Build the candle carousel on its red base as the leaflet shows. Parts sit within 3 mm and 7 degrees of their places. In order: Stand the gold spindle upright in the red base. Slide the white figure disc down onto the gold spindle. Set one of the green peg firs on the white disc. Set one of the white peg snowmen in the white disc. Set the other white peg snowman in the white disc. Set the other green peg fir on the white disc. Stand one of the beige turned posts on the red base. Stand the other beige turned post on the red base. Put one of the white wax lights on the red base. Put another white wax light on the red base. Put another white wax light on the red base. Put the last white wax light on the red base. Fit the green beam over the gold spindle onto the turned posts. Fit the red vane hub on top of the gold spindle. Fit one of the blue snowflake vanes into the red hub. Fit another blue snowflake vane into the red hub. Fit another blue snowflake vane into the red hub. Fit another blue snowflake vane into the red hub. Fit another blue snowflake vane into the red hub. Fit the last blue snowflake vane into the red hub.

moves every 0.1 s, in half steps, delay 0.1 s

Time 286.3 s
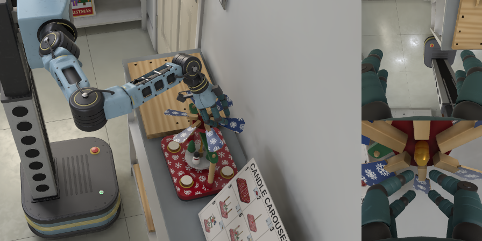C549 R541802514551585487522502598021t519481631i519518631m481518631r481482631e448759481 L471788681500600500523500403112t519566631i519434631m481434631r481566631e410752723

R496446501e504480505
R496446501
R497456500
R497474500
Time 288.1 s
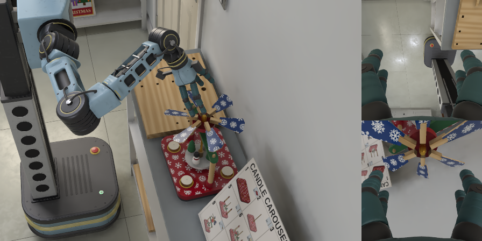C549 R523780518552584487522502598112t519434631i519565631m481565631r481435631e440761478 L471788681500600500523500403112t519566631i519434631m481434631r481566631e410752723

R452470509
R472484506
hold
hold
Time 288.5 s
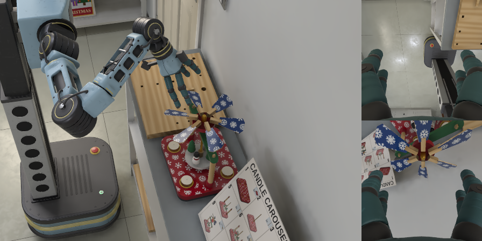C549 R514774520552585487522502598112t519434631i519566631m481566631r481434631e438762478 L471788681500600500523500403112t519566631i519434631m481434631r481566631e410752723

hold
hold
R497502512
R496506528
R496516558
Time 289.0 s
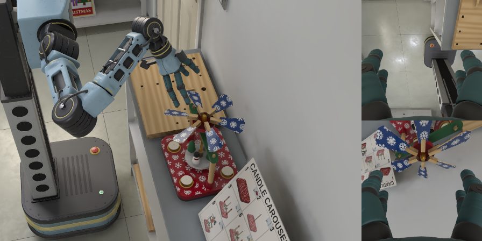C549 R514774520551585487522502598112t519434631i519566631m481566631r481434631e439761478 L471788681500600500523500403112t519566631i519434631m481434631r481566631e410752723

R496524584
R495532606
R494534618e561436537
R493536623e566428548
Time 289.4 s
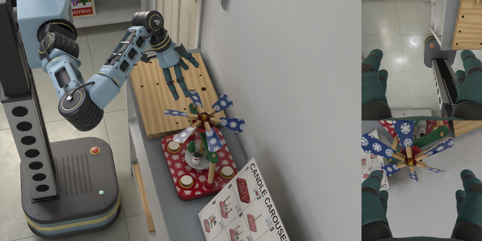C549 R513778532551585486522502597112t519434631i519566631m481566631r481434631e444756480 L471788681500600500523500403112t519566631i519434631m481434631r481566631e410752723

R492536622e569424561
R493536613
R493534600
R495534586
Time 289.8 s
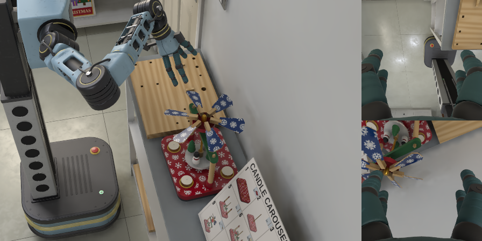C549 R513784552551585486523503597112t519434631i519566631m481566631r481434631e456744490 L471788681500600500523500403112t519566631i519434631m481434631r481566631e410752723

R497536575
R498540567
R499544558
R500548550
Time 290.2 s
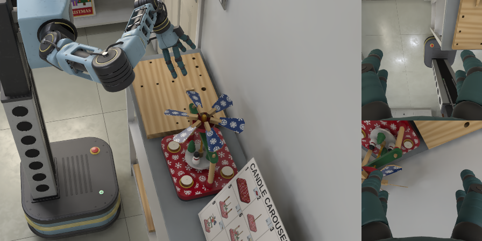C549 R512790566551585486523503597112t519434631i519566631m481566631r481434631e465738500 L471788682500600500523500403112t519566631i519434631m481434631r481566631e410752723

R500552540
R502558529e527506532
R503562520e523508527
R506574511
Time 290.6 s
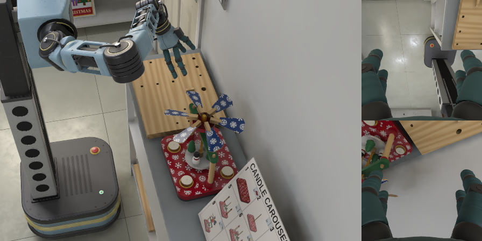C549 R513799573551585486522502597112t519434631i519566631m481566631r481434631e470739507 L471788682500600500523500403112t519566631i519434631m481434631r481566631e410752723

R507586502
R509588496
R509582488
R510568480
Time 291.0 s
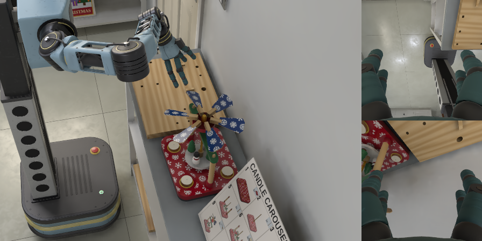C549 R515812575551585486522502597112t519434631i519566631m481566631r481434631e474742510 L471788682500600500523500403112t519566631i519434631m481434631r481566631e410752723

R511556474
R510538470
R508522471
R507510472
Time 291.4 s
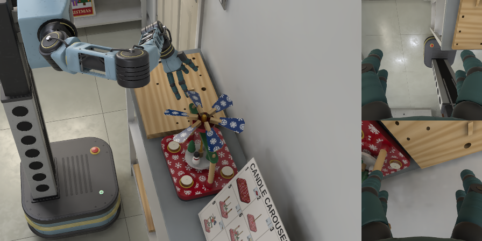C549 R517823571551585487522502597112t519434631i519566631m481566631r481434631e475747509 L471788682500600500523500403112t519566631i519434631m481434631r481566631e410752723

R506504475
R504500479e490514480
R502498483e492518483
R500498487
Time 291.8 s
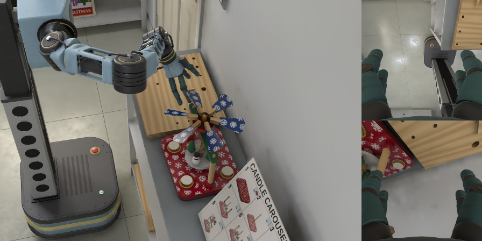C549 R518824567551585487522502598112t519434631i519566631m481566631r481434631e473749505 L471788682500600500523500403112t519566631i519434631m481434631r481566631e410752723

R500498490
R501500492
R500500493
R500500493
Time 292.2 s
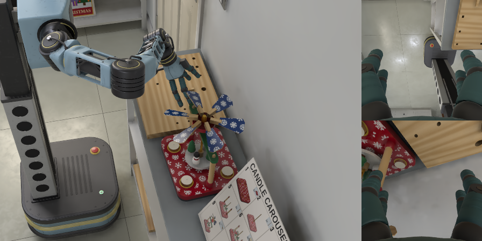C549 R519824565551585487522502598112t519434631i519566631m481566631r481434631e472751503 L471788682500600500523500403112t519566631i519434631m481434631r481566631e410752723

hold
R499498496
hold
hold
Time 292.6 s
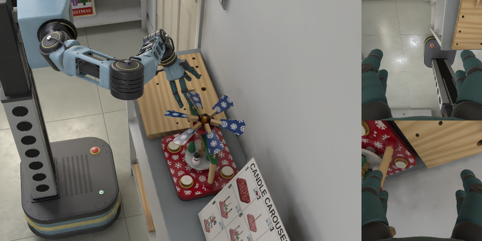C549 R519824565551585487522502598112t519434631i519566631m481566631r481434631e472751502 L471788682500600500523500403112t519566631i519434631m481434631r481566631e410752723

hold
hold
hold
R499500498
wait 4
R498500501
